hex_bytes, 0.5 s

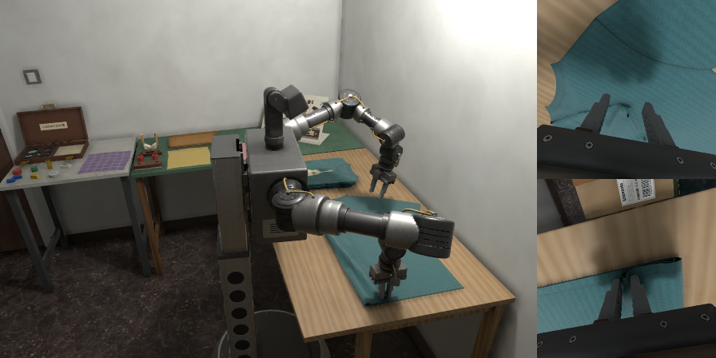R 359 1017 1013, 0 100 0, -98 0 -19, 15. L 450 943 1553, -21 98 -2, 48 8 -87, 50. Base. Camera 1044, -2 48 88, 100 4 0

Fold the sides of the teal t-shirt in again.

7FF6B677C8008008009E69EB8D77C982D9DA633933800800800
